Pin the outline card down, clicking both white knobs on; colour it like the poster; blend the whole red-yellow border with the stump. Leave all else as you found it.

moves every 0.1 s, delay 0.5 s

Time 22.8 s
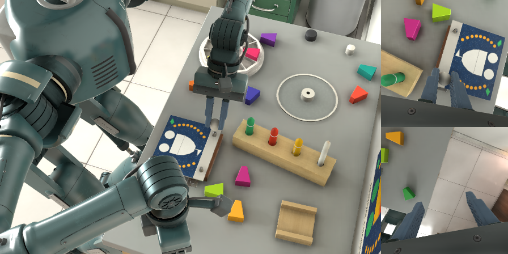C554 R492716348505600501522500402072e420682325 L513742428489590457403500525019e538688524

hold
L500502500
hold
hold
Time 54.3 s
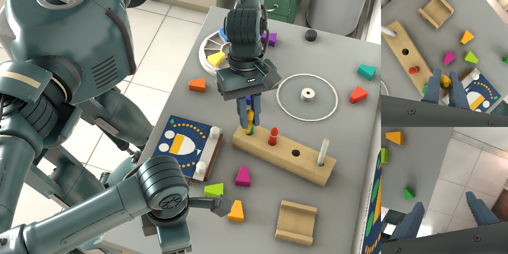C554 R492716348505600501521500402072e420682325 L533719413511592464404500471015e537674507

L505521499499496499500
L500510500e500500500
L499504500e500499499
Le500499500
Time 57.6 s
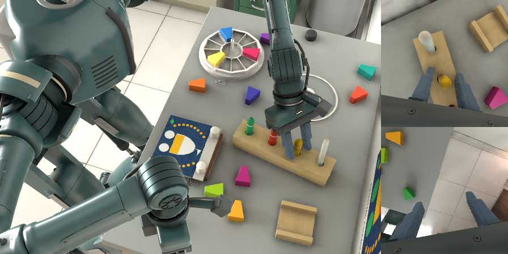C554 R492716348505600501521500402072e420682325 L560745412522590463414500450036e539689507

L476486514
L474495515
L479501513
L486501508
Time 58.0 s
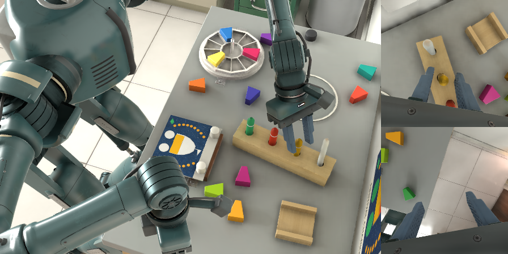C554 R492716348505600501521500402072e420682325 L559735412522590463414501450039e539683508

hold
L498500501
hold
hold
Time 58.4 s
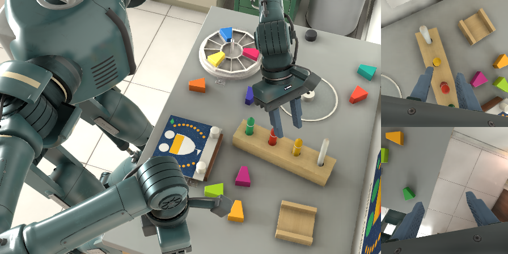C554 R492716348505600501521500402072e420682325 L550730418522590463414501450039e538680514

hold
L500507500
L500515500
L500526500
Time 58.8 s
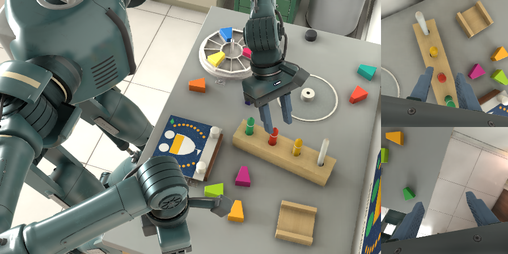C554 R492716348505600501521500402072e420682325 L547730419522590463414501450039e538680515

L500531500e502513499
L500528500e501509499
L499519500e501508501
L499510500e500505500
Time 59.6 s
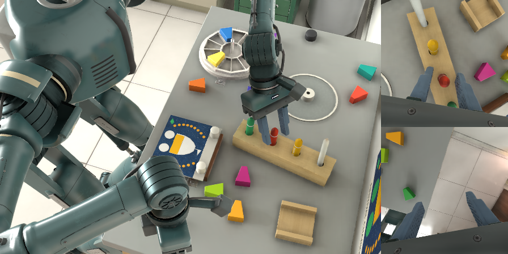C554 R492716348505600501521500402072e420682325 L547743419522590463414500450039e539686514

hold
hold
hold
hold
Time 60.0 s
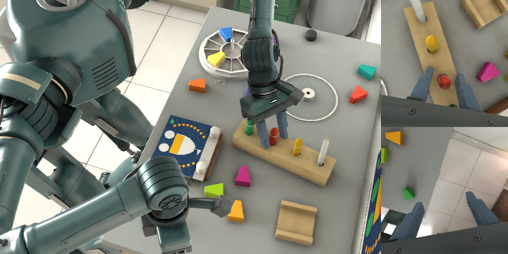C554 R492716348505600501521500402072e421683325 L547744419522590463414500450037e539687515

hold
hold
L500495500
L500487500
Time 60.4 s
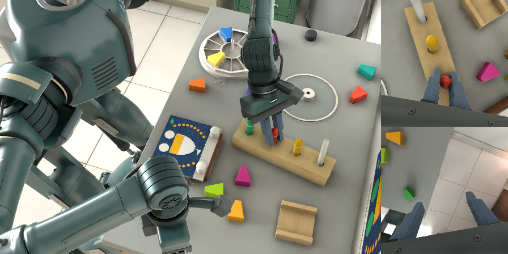C554 R492716348505600501521500402072e421683325 L547745419522590462414500450015e539687515

L500475500
L498466500
L490462499
L480462498
L468466496501501500500e496477493
L459473495501502500500e495477489
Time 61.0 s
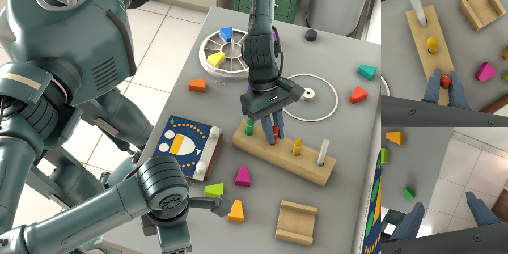C554 R492716348505600501521500402072e421683325 L547739419522590462414500450015e539685515

L455483495502508501500e496484488
L454493496503514502500e498492488
L455503496504517502500e500498487
L456511496504518502500e501502485
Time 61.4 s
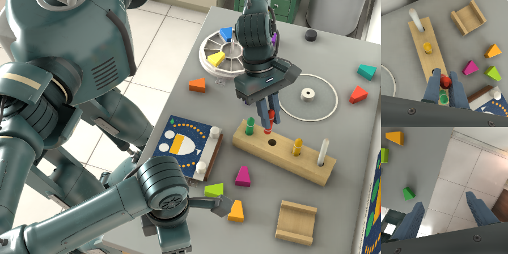C554 R492716348505600501521500402072e421683325 L539724419522590462413500450015e537676514

L460520496503518502500
L465527497503517501500
L470530498503516501500
L476527499503514501500
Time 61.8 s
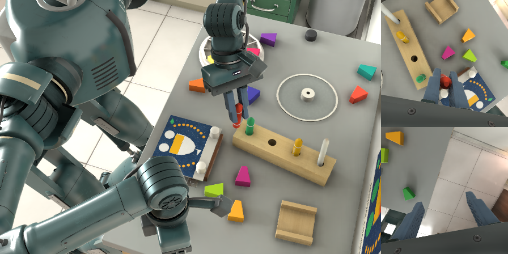C554 R492716348505600501522500402072e421683325 L520720417515592463406501465015e536672509

L483520500503510500500
L489513499502506500500
L495506499
L498502500500501500500
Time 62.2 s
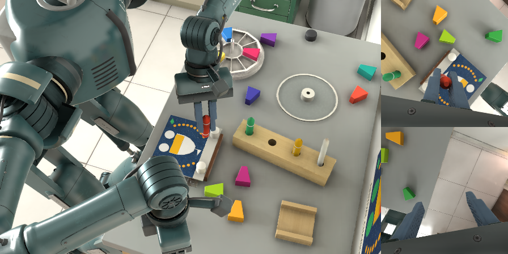C554 R492716348505600501521500402072e421683325 L505730416504594465401500489015e537676502

hold
hold
L501505500
L500511501500500501500
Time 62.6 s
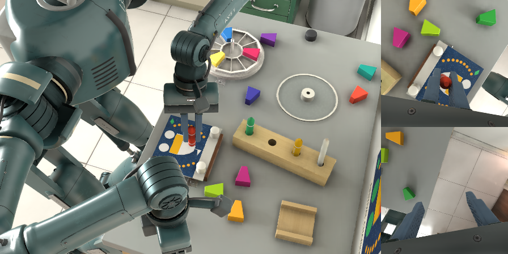C554 R492716348505600501521500402072e421683325 L500736415500595467400500499015e537679498

L500513501
L501511502
L503507509
L505503516e502499518
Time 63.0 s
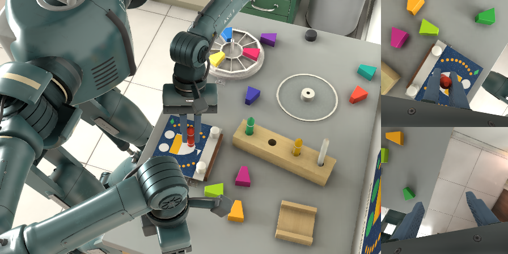C554 R492716348505600501521500402072e421683325 L500737415500594467400500500015e537680498

L503502516
L499502510
L495502497
L494502487
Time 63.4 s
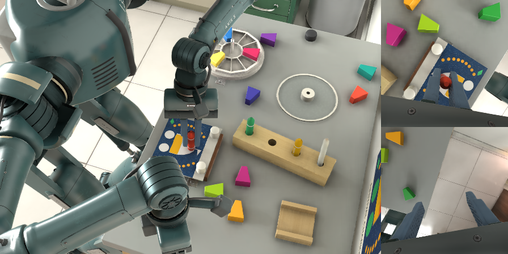C554 R492716348505600501521500402072e421683325 L500741417500594467400500500015e538682500

L494502482
L494502483
L494502489
L494502497
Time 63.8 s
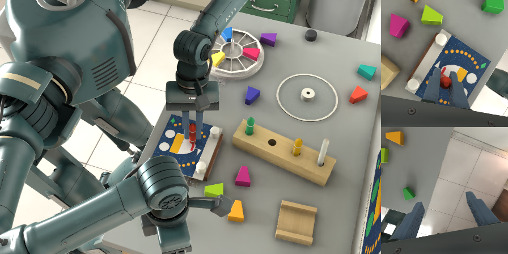C554 R492716348505600501521500402072e421683325 L500741420500594467400500500015e538682503

L499502508
L504502518
L508502523
L507502522
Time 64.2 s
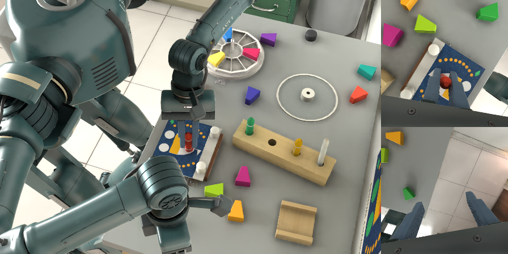C554 R492716348505600501521500402072e421683325 L498741414500595468400500500015e537682496

L502502514
L497502505
L494502492e498496486
L491502480
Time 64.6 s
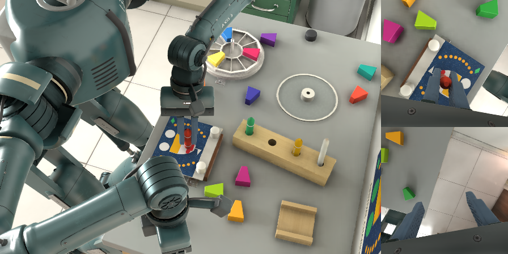C554 R492716348505600501522500402072e421683325 L499741420500594466400500500015e538682502

L491502474
L492502476
L493502486
L495502498
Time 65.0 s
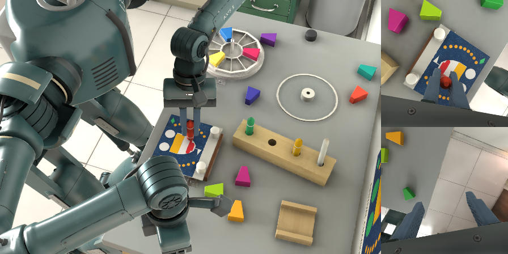C554 R492716348505600501521500402072e421683325 L499741422500594467400500500015e538682504

L500502512
L506502523
L509502528
L509502526
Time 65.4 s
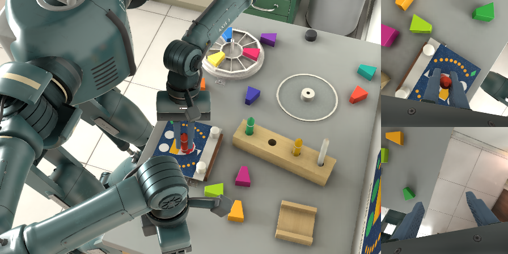C554 R492716348505600501521500402072e421683325 L495741414500595468400500500015e537681494

L503502516
L497502505
L493502492
L493502484e498497480
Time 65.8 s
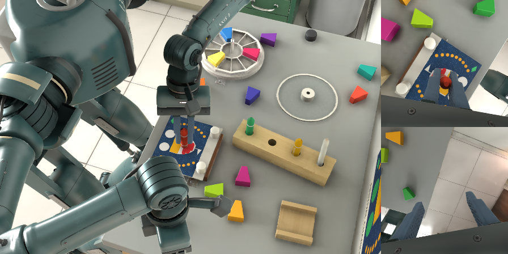C554 R492716348505600501522500402072e421683325 L497741421500594466400500500015e538682502

L494502481
L494502482
L494502483
L495502484
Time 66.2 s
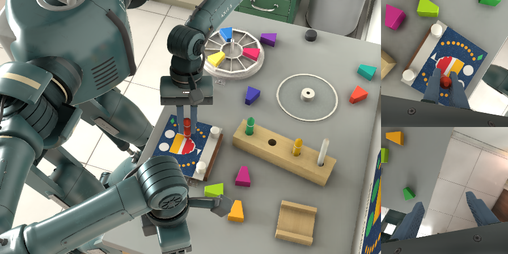C554 R492716348505600501521500402072e421683325 L497741424500594467400500500015e538682504

L497502490
hold
L499502499
hold
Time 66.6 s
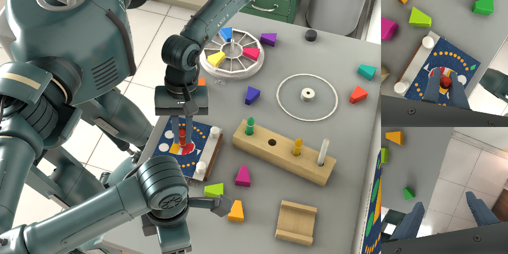C554 R492716348505600501521500402072e421683325 L494741416500595468400500500015e537681496

hold
L497502499
L495502500
L498502506
L503502513
L506502515
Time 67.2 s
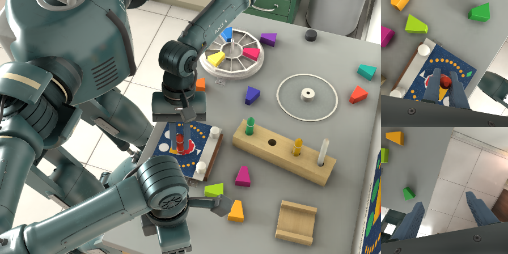C554 R492716348505600501522500402072e421683325 L494741414500595467400500500015e537681493

L505502515
L504502514
L504502514
L505502515
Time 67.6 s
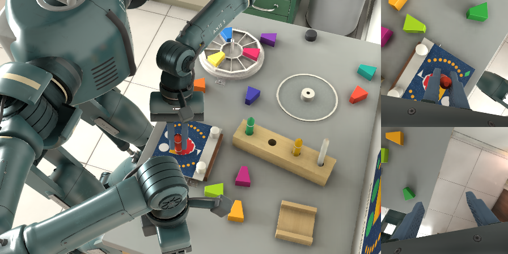C554 R492716348505600501521500402072e421683325 L493741415500594467400500500015e537681495

L505502514
L504502510
L503502505
L505502498
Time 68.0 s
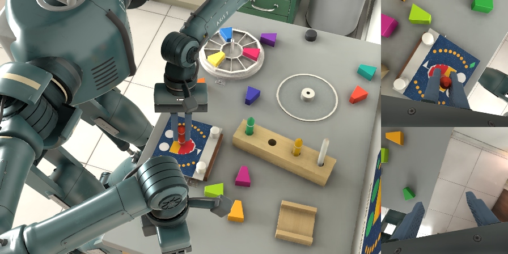C554 R492716348505600501521500402072e421683325 L495741421500594467400500500015e538682502

L509502493
L511502488e500499495
L511502486
L508502486
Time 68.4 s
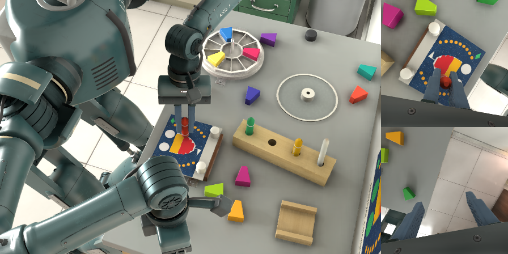C554 R492716348505600501521500402072e421683325 L497741426500594467400500500015e539682506

L505502487
L501502486
L496502486
L492502489
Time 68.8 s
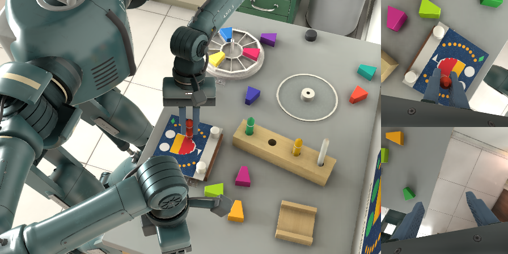C554 R492716348505600501521500402072e421683325 L500741422499595467400499500015e538682504

L489502492
L485502494
L483502496
L484502498
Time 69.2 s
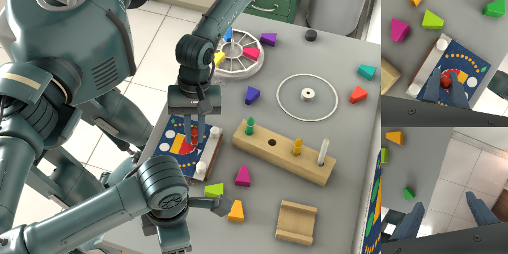C554 R492716348505600501521500402072e421683325 L501741417500595467400500500015e538682499

L488502500
L492502501
hold
hold
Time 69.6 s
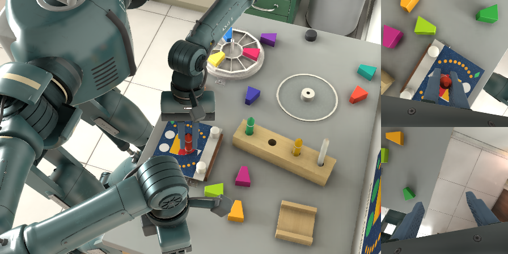C554 R492716348505600501521500402072e421683325 L497741414500594467400500500015e537681494

hold
L500497500
L502490500500499500500
L511478500499496500500
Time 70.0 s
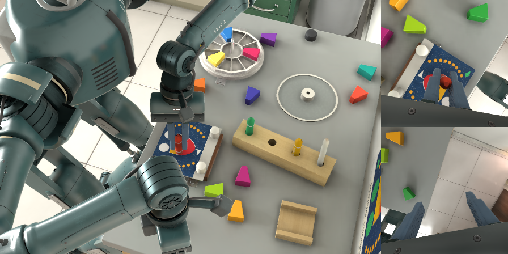C554 R492716348505600501521500402072e421683325 L492741414500594467400500500015e536681492

L520470502498493500500e500483517
L530465503498490500500
L536463503497488499500
L542469504497488499500
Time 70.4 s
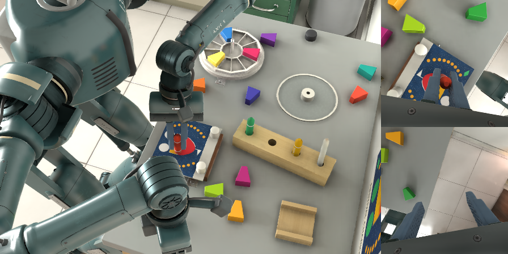C554 R492716348505600501521500402072e421683325 L493740414500594467400500500015e536681493

L548477505497487499500
L553489506498487499500
L553500506497487499500
L552512506497487499500e502509518
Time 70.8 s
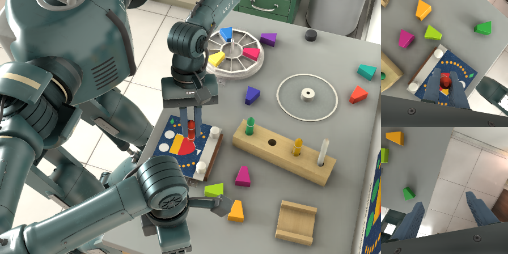C554 R492716348505600501521500402072e421683325 L502728415504594465401500489015e536675499

L548520506497488499500
L543525505498489499500
L535525504498490499500
L525520503499493498500
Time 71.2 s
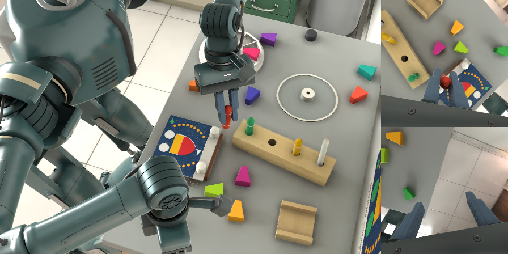C554 R492716348505600501521500402072e420683325 L525720417512592462405500468015e537675510

L515513502499496499500
L506505500
L502502500500499500500
L500500500
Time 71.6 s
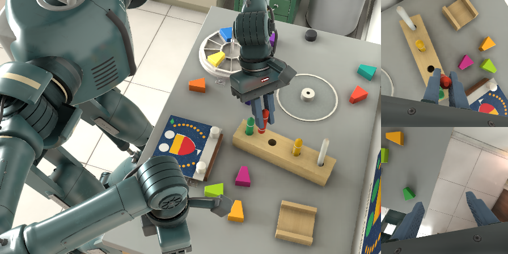C554 R492716348505600501521500402072e420683325 L543729419519590462412499453015e538681515

hold
hold
hold
L499504499
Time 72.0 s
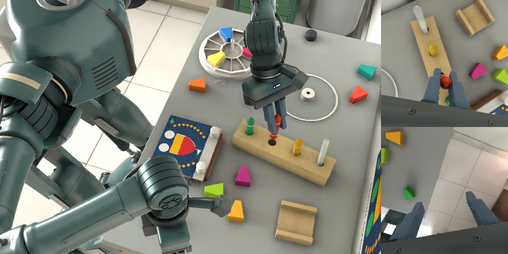C554 R492716348505600501521500402072e420683325 L547733419522590462413499450015e539683516

L499509499
L500515499
L500518500
L500519500
L499518500e500504499
L500514500e500502498
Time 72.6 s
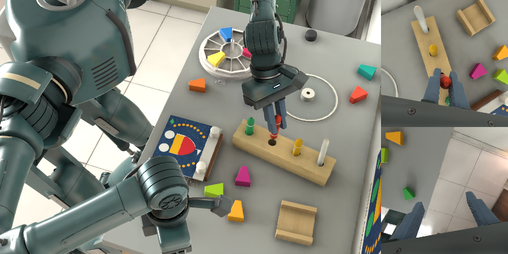C554 R492716348505600501521500402072e421683325 L547734419522590462413500450015e539683515

L500509500e500502498
L500504500e501504500
Le500501500
hold
